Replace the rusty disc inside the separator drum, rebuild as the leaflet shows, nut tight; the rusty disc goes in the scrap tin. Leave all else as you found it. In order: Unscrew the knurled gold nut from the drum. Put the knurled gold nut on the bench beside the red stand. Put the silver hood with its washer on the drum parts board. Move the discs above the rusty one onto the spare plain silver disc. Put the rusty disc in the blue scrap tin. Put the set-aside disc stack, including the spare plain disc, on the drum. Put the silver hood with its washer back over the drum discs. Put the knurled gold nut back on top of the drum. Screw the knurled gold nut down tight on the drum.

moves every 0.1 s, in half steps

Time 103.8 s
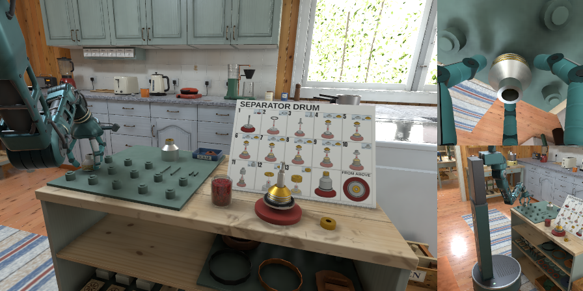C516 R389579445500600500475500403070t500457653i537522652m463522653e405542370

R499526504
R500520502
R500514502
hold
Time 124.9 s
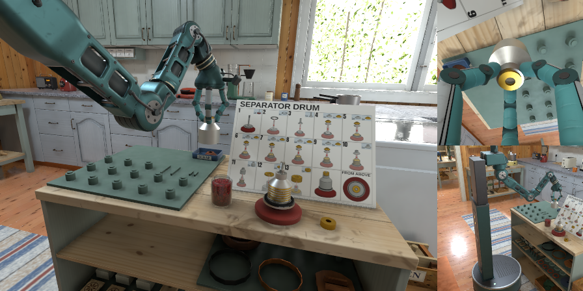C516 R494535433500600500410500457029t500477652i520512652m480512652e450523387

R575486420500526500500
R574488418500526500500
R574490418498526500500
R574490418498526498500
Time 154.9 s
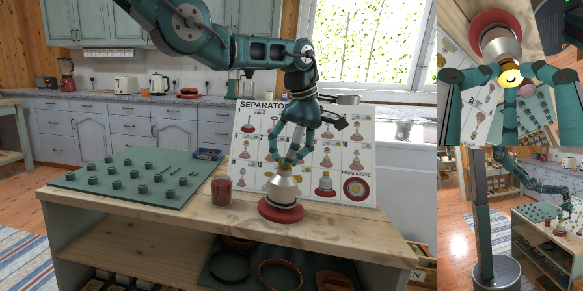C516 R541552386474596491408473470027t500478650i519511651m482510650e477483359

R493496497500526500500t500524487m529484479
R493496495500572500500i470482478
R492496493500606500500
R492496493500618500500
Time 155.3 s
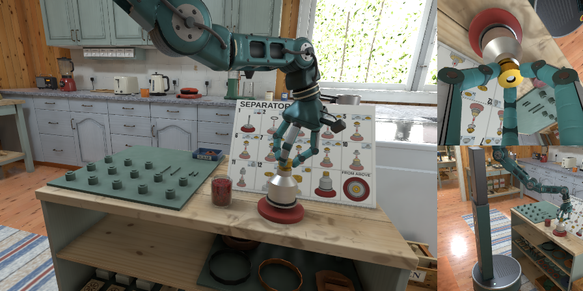C516 R541552386473596503404473511026t500478650i519511650m482510650e477483359

R490496494498620500500
R489496494498622500500
R487496495498622500500
R487496495498620500500
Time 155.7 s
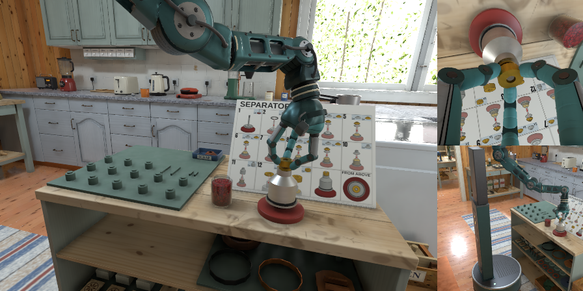C516 R541552386483596521438473574026t500478650i519511650m482510650e477482359

R485496497498620500500
R485496497500620502500
R485496499500620502500
R485496499500620502500
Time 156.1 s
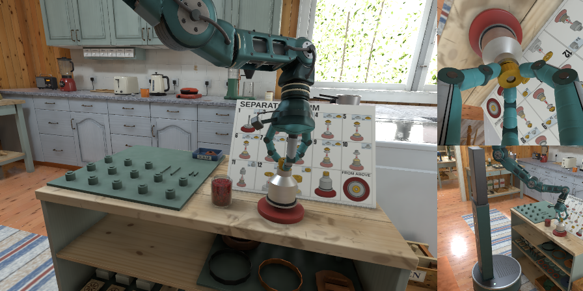C516 R541552386507596526526473593026t500478650i519511650m482510650e479480360

R486496501500618500500
R486496501500618500500
R486496503500620500500
R488496503500622500500
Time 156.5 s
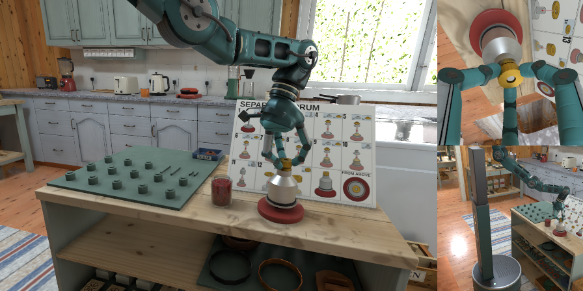C516 R540552386523596514582474551026t500478650i519511650m482510650e480479360

R489496504502620500500
R491496504502620500500
R491496504502620498500
R493496504500622498500
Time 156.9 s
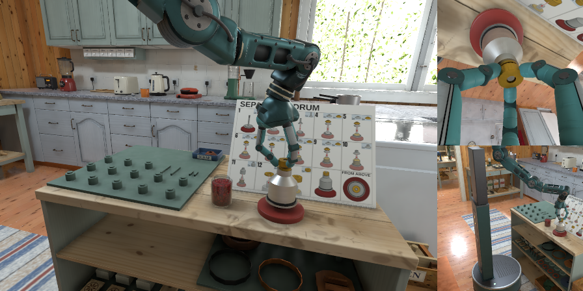C516 R540552386524596489589474462026t500478650i519511650m482510650e480480359

R495496503500620498500
R497496503502622498500
R497496503501622496500
R496498501499622496500
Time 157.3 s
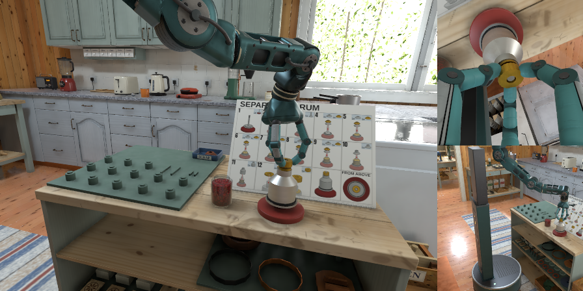C516 R540552386507596474529473408026t500478650i519511650m482510650e479481359

R498498500500620498500
R498498498500620498500
R497498497499622496500
R497498497497622497500
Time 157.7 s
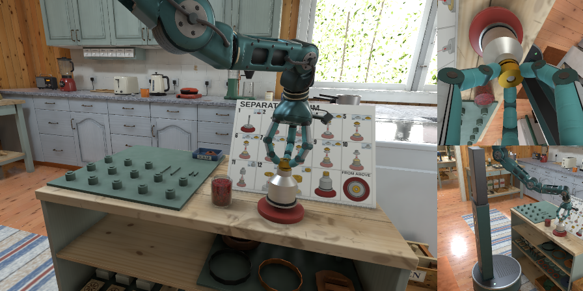C516 R541552386484596478450473418026t500478650i519511650m482510650e478483358

R497498497497596497500
R495498497497550497500
hold
hold
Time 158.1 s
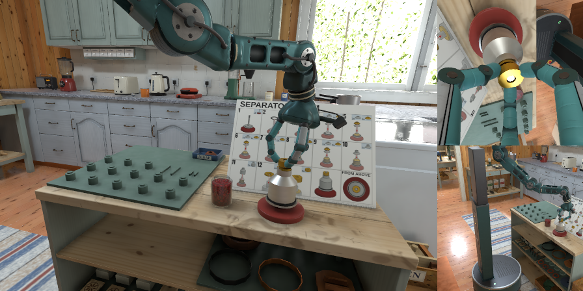C516 R541552386477596486419473448026t500478650i519511650m482510650e477483359

hold
Rt500512495i483490491m516491491
Rt500499500i499500500m501500500
Ri501500500m499500500
R494498499t500499500i501501500m499501500
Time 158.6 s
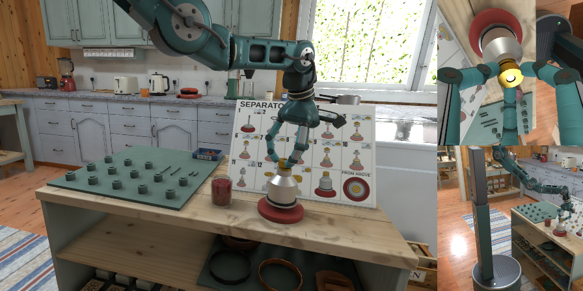C516 R541552386477596485419473447030t500476651i520512651m481511651e477483359

R494498499500500500500t500499500i501501500m499501500
hold
hold
hold
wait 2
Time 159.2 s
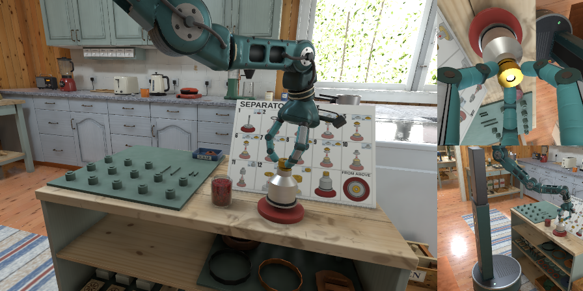C516 R541552386477596485419473448033t500474651i521512651m480512651e477483359

R494500499500474500500t500500499
R492500500500428500500
R490498500500394500500
R488498503500380500500
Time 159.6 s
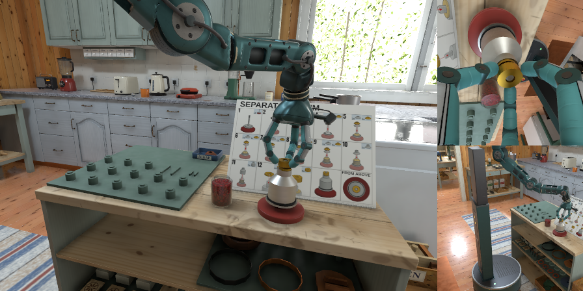C516 R540552386488596475457473414033t500474650i522512651m479512651e477483358

R488498503502378500500t500501500
R488500501502378500500
R489500498500380502500i500500499
R489498498500380502500
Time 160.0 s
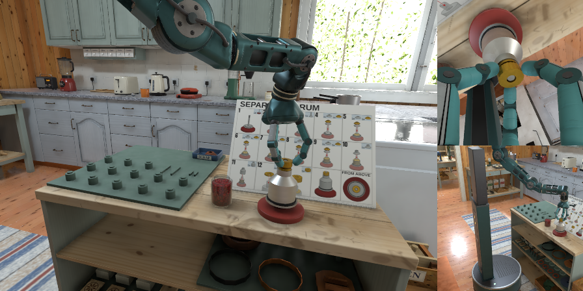C516 R540552386510596475538473412033t500475650i522513651m479512651e478482359

R489496498500380502500
R491498496500380500500
R491498496500380500500
R489498494500380500500m500500499
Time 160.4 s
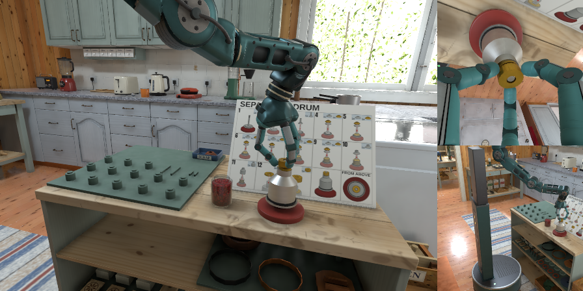C516 R540552386525596492592473471033t500475650i522513650m479512651e479480359

R490496494500380500500
R492498493500380500500
R493498495498380500500
R493498495498380500500
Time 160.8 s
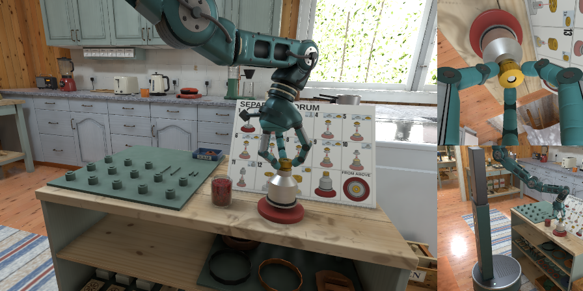C516 R540552386524596512587473541033t500475650i522513650m479512650e480480360

R495498497500378500500t500499501i501500501m499501501
R495498497500380500500
R495498497500380498500m499501501
R496498499500380498500t500498501i501501501m498501501
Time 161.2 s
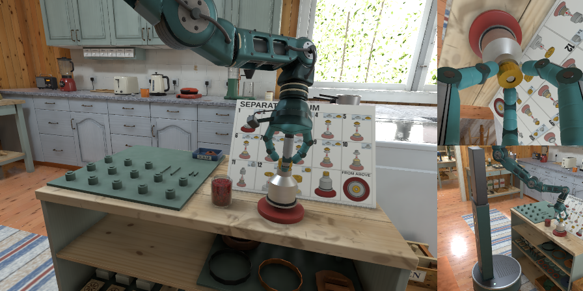C516 R540552386507596526526473593036t500474651i523513651m478513651e479480360

R496500501500378498500t500498501i502501501m498501501
R498498500500378498500t500498501
R496498501500380500500t500498500m498501500
R496498501500380500500t500498500i501501500m498501500
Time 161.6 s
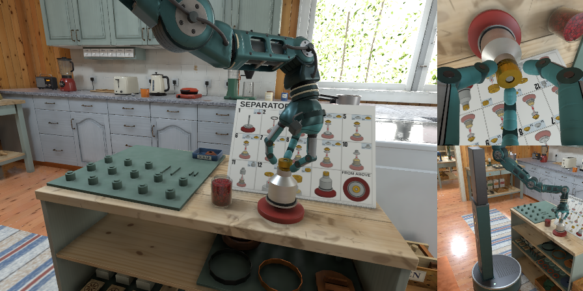C516 R540552386482596521438472574040t500472652i525514652m475514652e478481360

R497500503500378498500
R497500503502380498500
R495500503502380500500
R494498501502380500500
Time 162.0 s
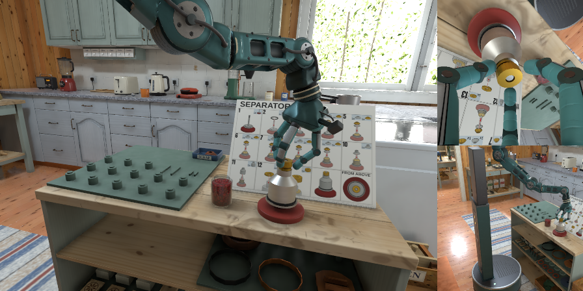C516 R541552386472596503405472511042t500471652i525515652m474515652e478482359

R494498501500406498500
R494500501500450498500
R494500499
hold
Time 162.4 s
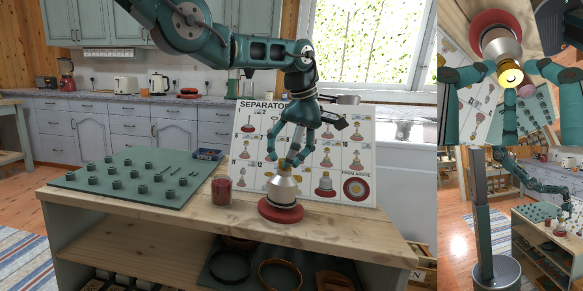C516 R541552386474596491409473470042t500471652i525515652m474515652e477483359

hold
hold
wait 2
R491500498
hold
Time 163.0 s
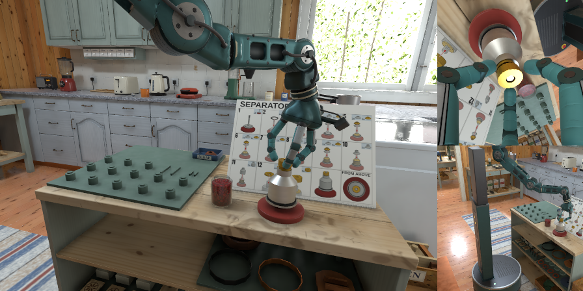C516 R541552386474596491409473470042t500471652i525515652m474515652e477483359

hold
hold
Rt500502500i498499500m501499500
Rt500507500i496498500m506496500
Rt500509500m508495500
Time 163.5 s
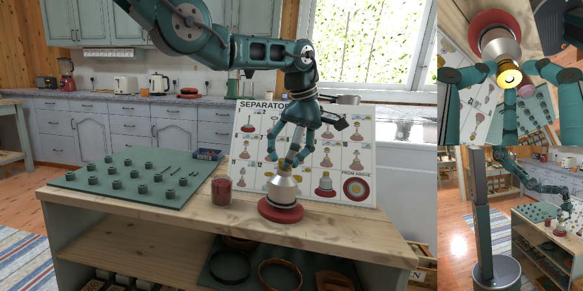C516 R541552386474596491409473470039t500473652i524514652m476514652e477483359

Rt500504500i496498500m503498500
R494500499t500498500i496498500m504498500
Ri496498500m499500500
Rt500506498i495497498m506497498
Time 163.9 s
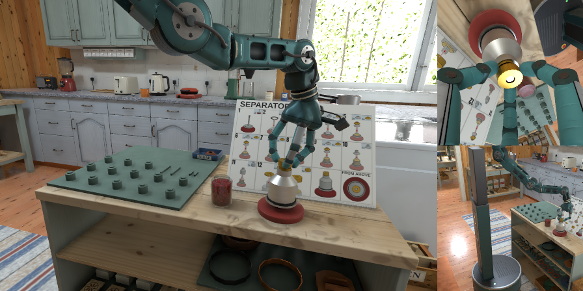C516 R541552386474596491409473470032t500473653i520512652m480512652e477483359

Rt500519493i482489490m520489490
Rt500528486i471483479m531482479
Rt500521490i476486485m525486484
hold
Ri477487486m525486484
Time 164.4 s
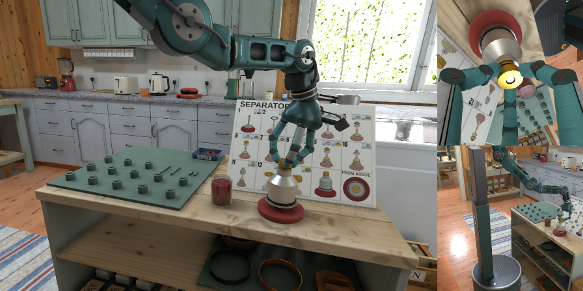C516 R541552386474596491408473470027t500478652i518510651m481511652e477483359

Ri477487486
R492498500500500500500
R492498500500508500500
R491498498500548500500
R491498496500592500500t500521490i475487485m527485483
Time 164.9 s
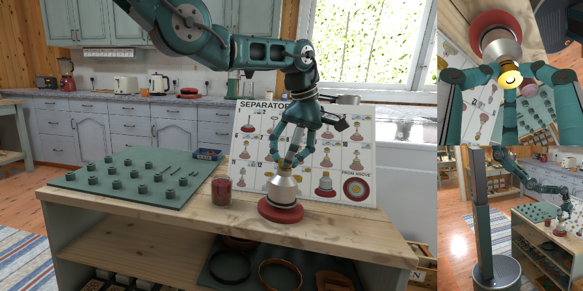C516 R541552386474596493407473475027t500478652i518510651m481511652e477484359

R490498494500616500500t500524488i472485482m530484480
R490498494498620500500t500526485i470483478m533482476
R490498494498622500500t500528485i468483477m534481475
R489498496498620500500i469483477m534481474
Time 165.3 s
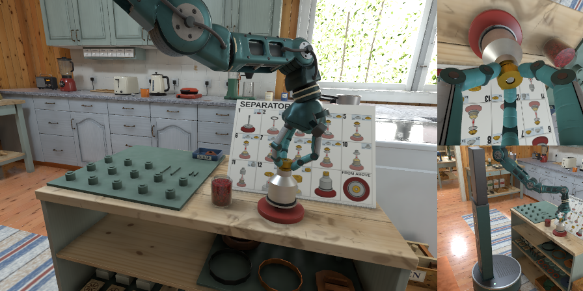C516 R541552386479596517423473558026t500478651i518510651m481511652e477483359

R489498496498620500500t500527485i469483477m535481474
R489498496498620502500i469483477m535481474
R489496496500620502500i468483477m535481474
R487496499500620500500i468484477m535481474
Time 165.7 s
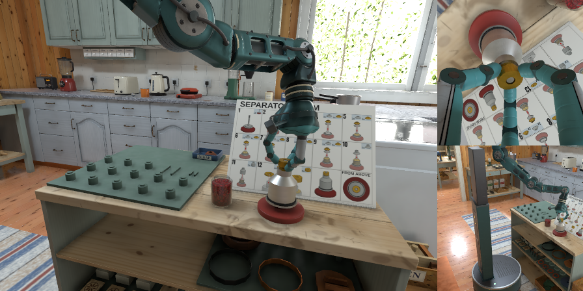C516 R540552386498596527494473596026t500478651i518510651m481511652e478481360

R487496499500620500500i468484477m535481474
R487496499500620502500i468484477m535482474
R489496498500620502500i468484477m535482474
R489496498500620500500i468484477m535482474
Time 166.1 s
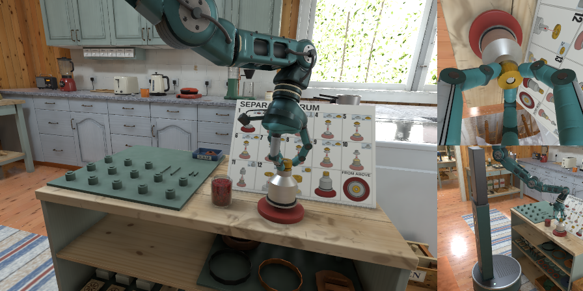C516 R540553386517596521561473574026t500478651i518510651m481511652e480480360

R490496500500622500500i468484477m535482474
R490498500500622500500i468484477m535482474
R492498500502622500500i468484478m535482474
R492498500502622498500i468484478m535482474
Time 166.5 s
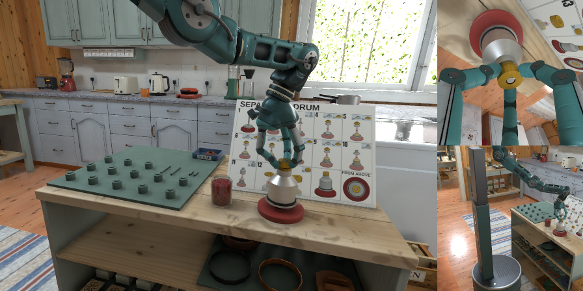C516 R540553386526597497596474492026t500478651i518510651m481511652e480479360

R492498500502622498500i468484478m535482474
R494498499500620498500i468485477m535482474
R493498497502620498500i468485478m535482474
R493498497502622498500i468485478m535482474
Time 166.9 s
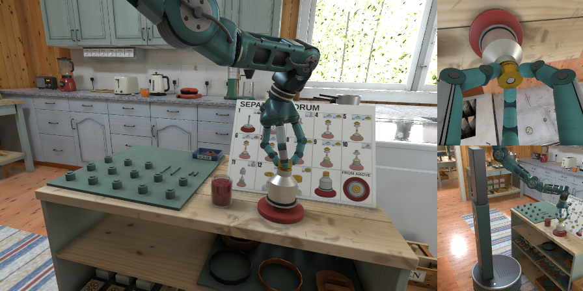C516 R541553386515596478557473423026t500478651i518510651m481511652e479480359

R493498497500622498500i468485478m535482474
R495498497500622498500i467485478m535483474
R495498497500622498500i467485478m535483474
R493498495499622496500i467485478m535483474
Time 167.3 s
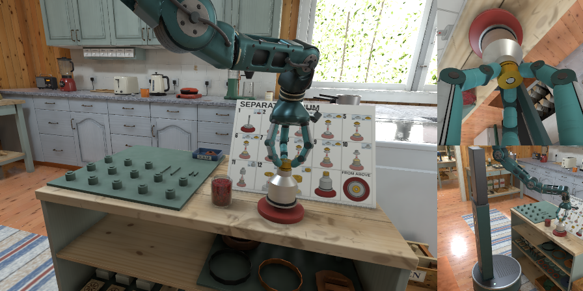C516 R541553386495596473488473404026t500478651i518510651m481511652e479482358

R493498495497622497500i468485478m535483474
R493498495498612498500i468485478m535483474
R493498497500572498500i467486478m535483474
R491498498499530496500i467486478m536483474
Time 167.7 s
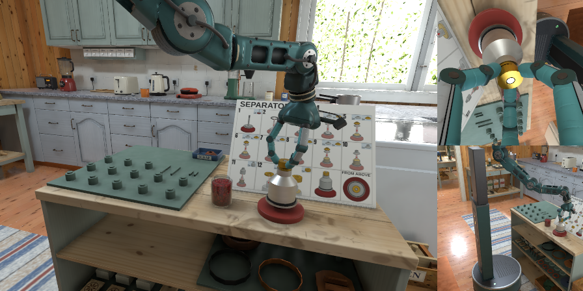C516 R541553386477596485423472443026t500478651i518510651m481511652e477483358

R492498500i467486478m536483474
Ri467486478m536483474
Ri467486478m536483473
Rt500521490i474489485m529487482
Rt500507497i491496496m511495495
Rt500499500i501500500m500500501
Rt500499500m499501500
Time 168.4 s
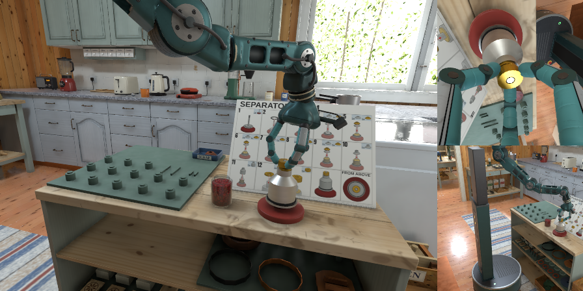C516 R541553386477596486419473448030t500476652i519511652m480511652e477484358

Rt500499500i501501500m499501500
Rt500499499i501501499m498501499
Rt500497499i503502499m497502499
Rm497502500
Rt500497500i502501500
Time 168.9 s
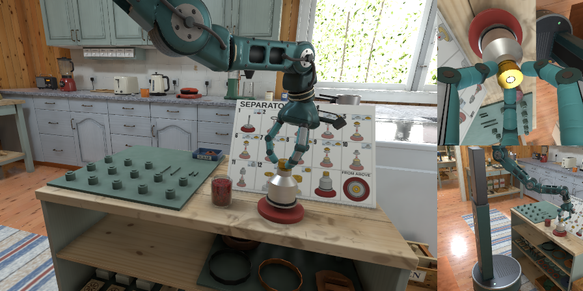C516 R541553386477596485419473447036t500473651i522513651m477513652e477484358

R494498499500500500500t500499501i502501501m498501501
Rt500499501i502501501m498501500
Rt500499501i502501501m498501500
R496500499500492500500i502501501
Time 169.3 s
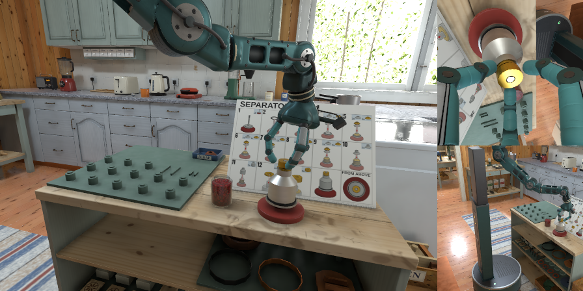C516 R541553386477596485419473447041t500471652i524514652m475514652e477483358

R492500500500452500500
R490498500500408500500
R488498503500384500500
R490498502502378500500
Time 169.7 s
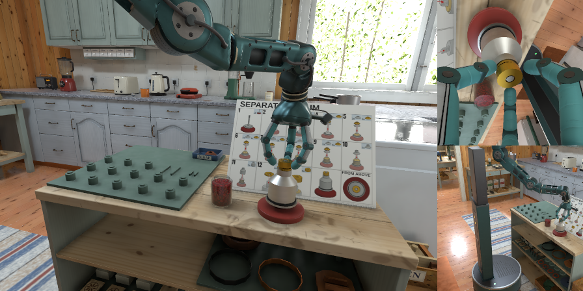C516 R540553386490596474467472410042t500471652i525515652m475515652e478483358

R490498500502378500500
R489498498502380500500
R489498498500380500500
R489498496500380500500
